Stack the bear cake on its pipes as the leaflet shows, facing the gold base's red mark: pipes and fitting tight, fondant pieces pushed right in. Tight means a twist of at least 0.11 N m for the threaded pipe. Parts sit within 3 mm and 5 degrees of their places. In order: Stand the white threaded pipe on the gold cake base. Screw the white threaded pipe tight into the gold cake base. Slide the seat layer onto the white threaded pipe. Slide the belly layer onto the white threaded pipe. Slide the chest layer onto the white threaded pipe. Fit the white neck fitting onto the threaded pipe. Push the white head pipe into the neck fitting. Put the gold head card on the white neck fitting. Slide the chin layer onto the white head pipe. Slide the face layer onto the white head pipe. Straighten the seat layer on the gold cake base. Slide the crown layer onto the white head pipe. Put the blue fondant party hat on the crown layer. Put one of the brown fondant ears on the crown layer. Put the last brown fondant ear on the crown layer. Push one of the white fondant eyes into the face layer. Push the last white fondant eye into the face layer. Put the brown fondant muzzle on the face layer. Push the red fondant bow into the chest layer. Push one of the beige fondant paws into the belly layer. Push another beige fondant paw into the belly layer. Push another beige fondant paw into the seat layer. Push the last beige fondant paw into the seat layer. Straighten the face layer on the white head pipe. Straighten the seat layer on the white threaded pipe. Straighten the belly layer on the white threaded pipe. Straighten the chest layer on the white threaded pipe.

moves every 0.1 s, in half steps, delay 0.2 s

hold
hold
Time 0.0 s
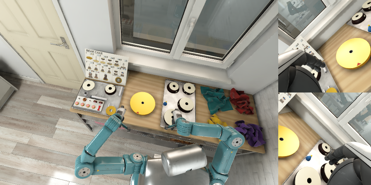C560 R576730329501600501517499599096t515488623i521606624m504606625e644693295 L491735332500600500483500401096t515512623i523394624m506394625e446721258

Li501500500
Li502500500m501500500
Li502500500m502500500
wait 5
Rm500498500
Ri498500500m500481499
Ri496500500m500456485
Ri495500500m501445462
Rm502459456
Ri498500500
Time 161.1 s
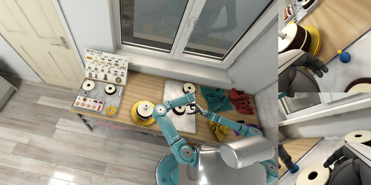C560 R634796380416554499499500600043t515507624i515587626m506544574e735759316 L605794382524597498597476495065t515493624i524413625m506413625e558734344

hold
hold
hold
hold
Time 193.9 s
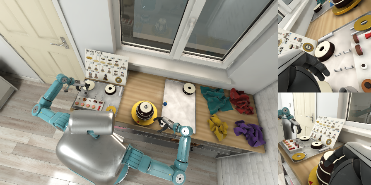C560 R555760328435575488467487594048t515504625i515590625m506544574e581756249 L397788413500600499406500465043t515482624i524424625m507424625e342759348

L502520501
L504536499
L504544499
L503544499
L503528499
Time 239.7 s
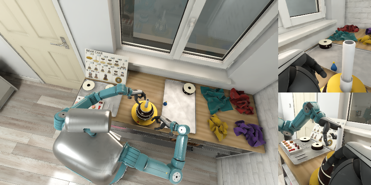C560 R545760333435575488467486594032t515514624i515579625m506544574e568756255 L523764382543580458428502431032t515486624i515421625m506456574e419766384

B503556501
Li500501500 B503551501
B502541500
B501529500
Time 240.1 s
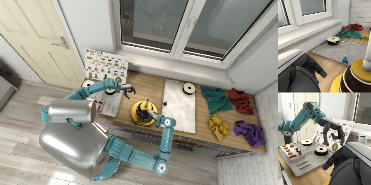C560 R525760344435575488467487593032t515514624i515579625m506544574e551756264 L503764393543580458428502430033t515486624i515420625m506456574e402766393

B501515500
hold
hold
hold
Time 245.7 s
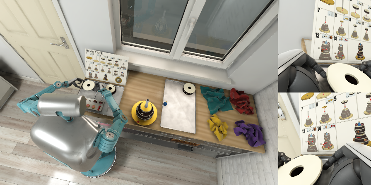C560 R413811436418555514517500599033t515514624i515580625m506544574e485781342 L386811440583554486484500401032t515486624i515421625m506456574e304769364

R497456501 L505456498
R500444500t502502500 L503444497
R511436493t502502501i500499501 L513436494500502500500
R524432487 L527432489t501500500
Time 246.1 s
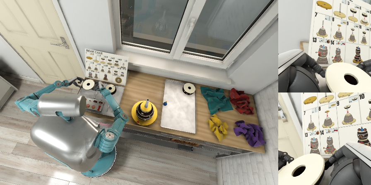C560 R412804436418555514517500599034t514513624i515580625m506544574e488778344 L387804440583555486484500401033t515486624i515420625m506456574e300761366

R539434480500504500500 L543434481500504500500
R552436472t502502500 L553438476501506498500
R563438467499504502500 L563438472499506497500
R566440464499506502500i500499499 L570438470498506499500
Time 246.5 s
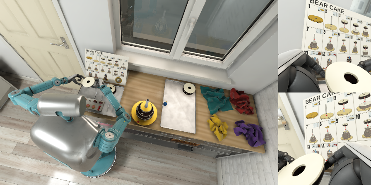C560 R418790433418555516519500598033t514514625i515579626m506544574e497778341 L393790437582555485481500402033t515486624i515420625m506456574e298747373

R571442462500506500500 L575440469500506500500
R574442460500506500500 L575442469500506500500
R575442461500506500500 L577444468500506500500i501502500
R575446461500506500500 L578446466501508498500
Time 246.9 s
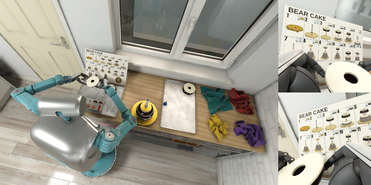C560 R431778426418555519523500597032t515514625i515579625m506544574e506777337 L406778431582555481478500403033t515486624i515420625m506456574e301754375

R578448460500506500500t502501499i500501500 L580448465501508498500
R579448458500506500500 L582450466500508500500
R581450457499506502500 L582450466500508500500
R581452457499506502500 L583452464500508500500
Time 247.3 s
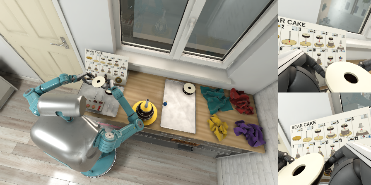C560 R449765416420555524528500596032t515514624i515579625m506544574e522772327 L425765423581555477472500404033t515486624i515420625m506456574e318768387

R581454457500506500500 L583454464500506500500
R581456457500508500500 L583456464500506500500i500501500
R581458457500508500500 L585460465501508498500
R583460458500506500500t500501501 L585462465501508498500
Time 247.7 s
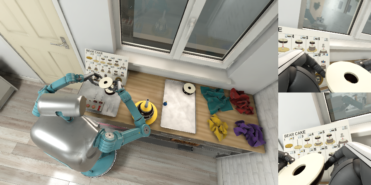C560 R465756408421554527532500595032t516515624i515580625m506544574e530767318 L441756416579555473468500405033t515486624i515421625m506456574e334771395

R586462456500506500500 L586462463500508500500
R586464454499508502500e536454422 L587464463498508499500
R586464454499508502500e531450420 L590466462500508500500
R586466454500508500500t501501500i500499500 L590470462500508500500
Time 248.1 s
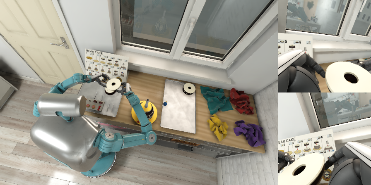C560 R482748399423555532538499593033t515514624i515580625m506544574e539759304 L459748408578555469462500407033t515486624i515421625m506456574e356770403

R587470453500508500500 L590472462501508498500e589468506
R589474453500506500500 L590474462501506498500t500499500e575454510
R588476455500506500500i501499501 L590476462500506500500e573452505
R584478456500508500500 L588478461500508500500e575462491
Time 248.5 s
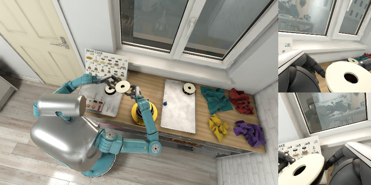C560 R501741389424554536543500590032t515514625i515580625m506544574e545749287 L478741400575555464457500410033t515486624i515421625m506456574e377764405

R574484460500508500500 L576484466500506500500e567476484
R560488468t501500500e494454451 L563488472501506498500e555482483
R554490473500504500500e492502476 L560492475e548480483
R565494466500506500500e490546488 L570492470500506500500e546460489
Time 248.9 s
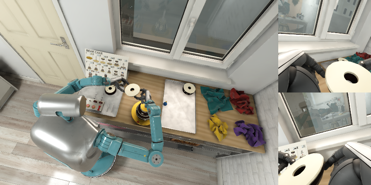C560 R519737380426554540548500588032t515515625i515580626m506544574e545736270 L497737392573555460452500412032t515486624i515421625m506456574e393755404

R579496456500508500500 L583494464500508500500e547436493
R583502453500508500500i500499499 L587500463500508500500e546426491
R579506458500506500500 L582504466499506497500e543428486
R560508468497504501500t501501499 L563504474499504497500e535444485
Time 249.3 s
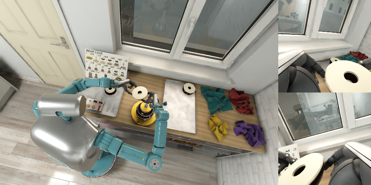C560 R536735371429554544552499585033t515514625i515579626m506544574e542744266 L514735384571555456447500415032t515486624i515421625m506456574e406742401

R540508478497504501500 L540504484500504500500e524462487
R519506490 L518502492e511480493
L505500498e503492499
R500502500
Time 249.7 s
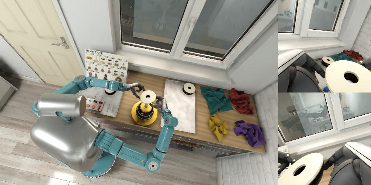C560 R547736366430554546555500584032t515514624i515579625m506544574e541747266 L526736379570555453445500417032t515486624i515421625m506456574e411734398

Li500500501
Rt501501501
R499504502 L498502499
R497510503502500501500 L497506501502500501500i500500499e497492503
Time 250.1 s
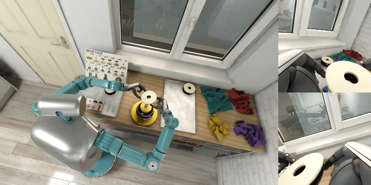C560 R548736365430554546555500583032t515514624i515579625m506544574e541747266 L526736379570555453444500417032t515486624i515421626m506456574e411733398

R497516503503500503500 L497512503503500503500i500501499e496486505
R495522502502500505500 L497518503502500505500e494488506
R495530502t501500500i500500501 L497526503t501500501e494492506
R497534503 L497530501e494492506
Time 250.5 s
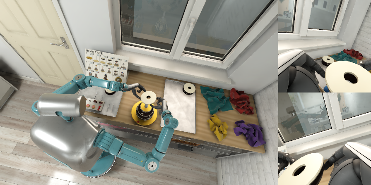C560 R547739366429553547555500583032t515515625i515579625m506544574e540749266 L526738379569556454445500417032t515486624i515420625m506456574e411732399

R497542501502500501500 L498542499e494492506
R500554500i500499500 L500556500t501499500e496494505
R500564500 L500562500e497496503
R500564500 L500562500e497512501
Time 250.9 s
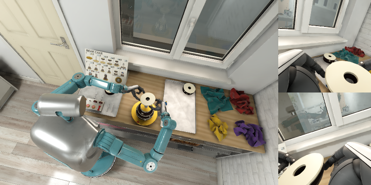C560 R547747366429551548555500583033t515514625i515580626m506544574e538755265 L525746380568557454445500417033t515486625i515421625m506456574e409730400

R500554500 L500554500t501499499i501501500
R500542500 L500544500
R500526500i500499499 L500526500
hold
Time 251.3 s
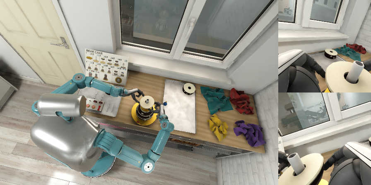C560 R547760366429551548555500583033t515514625i515579626m506544574e534763265 L525760380568557454445500417032t515485624i515421625m506456574e408734400

Ri500500499 L500502500
Rt500501500
hold
hold
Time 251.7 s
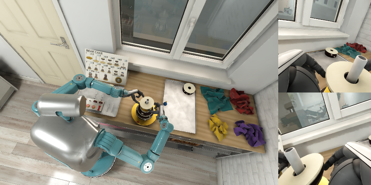C560 R547762366429551548555500583032t515514625i515579625m506544574e533764265 L525761380568557454445500417032t515485624i515421625m506456574e408735400

R500504500501500503500i500500501 L501500498501500503500
R500510500501500504500 L501504498502500505500
R500518500501500504500 L502512501502500505500t500501500
R500524500501500503500t501501499 L502522501503500503500
R502532501501500503500i501499500 L502530501501500503500i499500500
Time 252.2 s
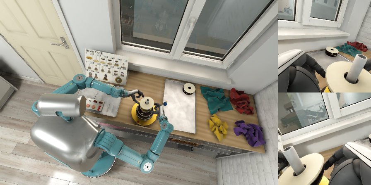C560 R547764366427550548555501583033t515514625i515580626m506544574e533765265 L526762380567559455445499417032t516485624i516421625m506456574e409735400

R502534501 L503532499
R500530500t501500500 L503530499e501514496
R501526498i500499500 L501526498e501510496
R503516497 L497516501
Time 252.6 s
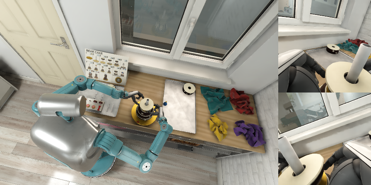C560 R547770366427548548555501583032t515515624i515580626m506544574e531768265 L526768380566560455445499417033t515486624i515421625m506456574e410737399

R506508496 L495508502t500499501
R508504496 L492504506i501500500
R510502495t500500501 L491502507t500499500
R508502494 L491500507
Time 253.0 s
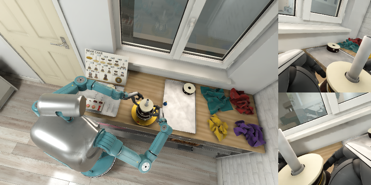C560 R548773365427548548555501583032t516515624i515579626m506544574e530769265 L525771380566560455445499417033t515486625i515421625m506456574e409739399

R506500496i500501500
R503500497 L497498501
hold
hold
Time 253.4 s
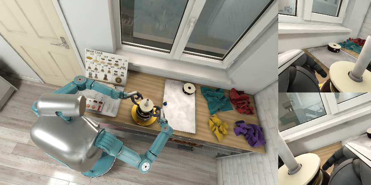C560 R549773364427549548555501583032t516514625i515579626m506544574e530769265 L524771381566560455445499417032t515485624i515421625m506456574e408739400

hold
R505494498 L495494502
R508486494t500497500i500502500 L487482502
R511482493t500493500i500506500 L476460489
R511484493 L465438473e480464520
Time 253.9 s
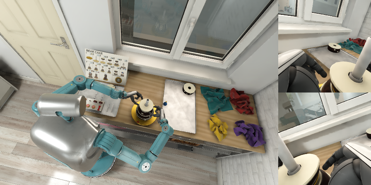C560 R550772364427548548555501583032t516514625i515580626m506544574e530769265 L523770381566560455445499417032t515485624i515421625m506456574e407739401

R508488494 L457420453502502501500e478450520
L449410439502504501500e482446515
L444406436502504501500e481442512
L441408439502506501500e481440510
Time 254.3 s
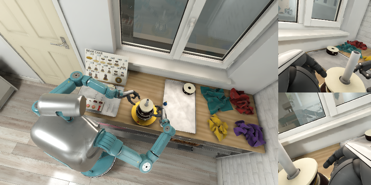C560 R552769363427549548555501583042t515508625i515585626m506544574e531767265 L513753373566561455444500417032t515485624i515421625m506456574e402729405

L439418457502506501500e473444511
L439436480502508501500e460456516
L446470519504510501500
L462508554504510501500
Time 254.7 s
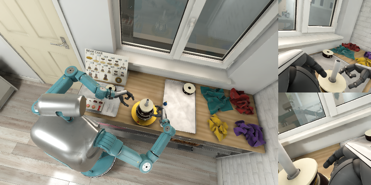C560 R552769363427548548555501583042t515508625i515585626m506544574e531767265 L502737364564561454441501419032t515485624i515421625m506456574e398720407

L483540577502508501500
L500558583502506501500
R500500500 L507552564e475528510
L507536541
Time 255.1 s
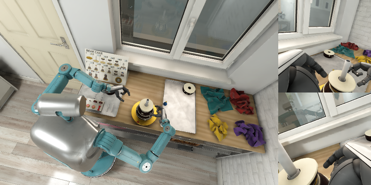C560 R552769363427549548555501583042t515508625i515585626m506544574e531767265 L495741375561563452436503423032t515485624i515421625m506456574e387721412

L503518520
L502506507
hold
hold
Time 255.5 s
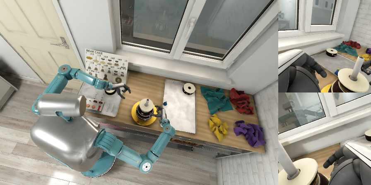C560 R552769363427549548555501583042t515508625i515585626m506544574e531767265 L496747383561563451436503424032t515485624i515421625m506456574e383726413

hold
B500499501
B498493505
B495481513
B491468521
B488457529
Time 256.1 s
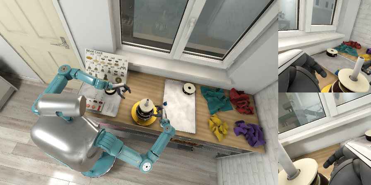C560 R552769363427549547555501584042t515508625i515585626m506544574e532767265 L497747383561563452436503423032t515485624i515421625m506456574e383726412

B486449535
B485443538
B485442539
B486444538
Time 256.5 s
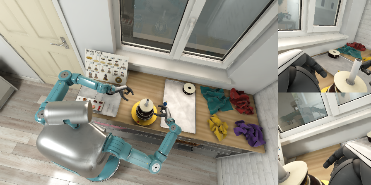C560 R561769363423549541547501588042t515508625i515585626m506544574e549767264 L504747378565563457443503418032t515485624i515421625m506456574e388726398

B487449535
B489457530
B491467523
B494480514
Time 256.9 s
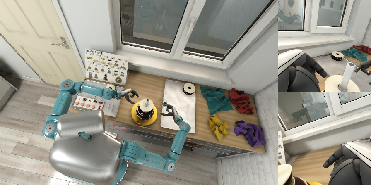C560 R573769365418549532537501593042t515508625i515585626m506544574e573767265 L514747373569563465453503412032t515485624i515421625m506456574e397726379

B498492506
hold
B500500500
B499498501
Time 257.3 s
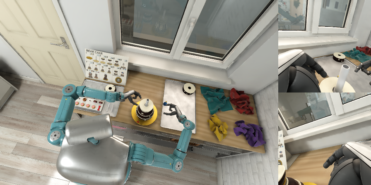C560 R578769366417549528532501595042t515508625i515585626m506544574e582767267 L519747371571563469458503410032t515485624i515421625m506456574e401726372

B499497502
B499496503
B498494504
B498493505
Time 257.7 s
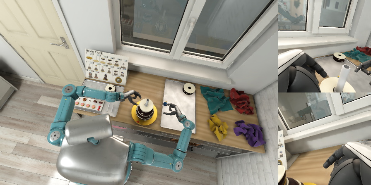C560 R578769366417549527532501595042t515508625i515585626m506544574e583767267 L519747371571563469458503409032t515485624i515421625m506456574e401726371

B498493505
B498493505
B497492505
B497491506
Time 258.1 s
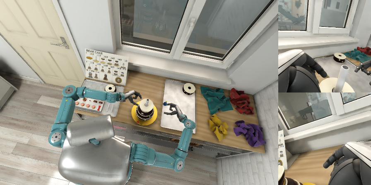C560 R579769367417549526530501595042t515508625i515585626m506544574e585767267 L520747371572563470459503409032t515485624i515421625m506456574e402726369

B497491506
B498491506
B498490507
B497490507
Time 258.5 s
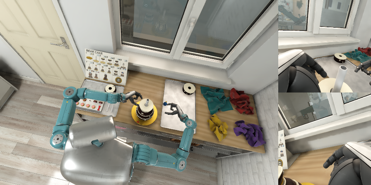C560 R581769367416549525529501596042t515508625i515585626m506544574e589767268 L522747370572563471461503408032t515485624i515421625m506456574e404726366

B497490507
B497490507
B497490507
B497490506
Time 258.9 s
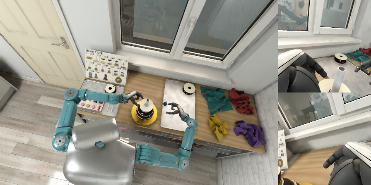C560 R583769368416549523527501596042t515508625i515585626m506544574e593767269 L524747370573563473463503407032t515485624i515421625m506456574e406726363

B497491506
B497491506
B498492506
B498492506
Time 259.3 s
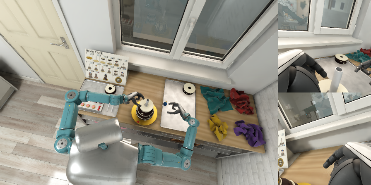C560 R585769368415549521525501597042t515508625i515585626m506544574e597767269 L526747369573563474464503407032t515485624i515421625m506456574e408726360

B498493505
B498493504
B498494504
B499495504
